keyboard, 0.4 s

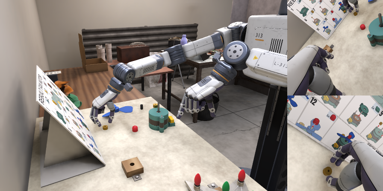R -175 427 757, 0 100 0, -91 -1 -40, 32, tips 15 23 124, 24 70 126, 6 70 125, -10 41 66, -22 39 60. L 166 319 599, 0 100 0, 100 0 7, 71, tips 15 12 123, 15 -104 124, 6 -43 75, -10 -40 66, -22 -39 60. Base. Camera 462, -1 38 92, 100 2 0

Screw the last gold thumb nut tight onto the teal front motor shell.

R> d2 f19 s3
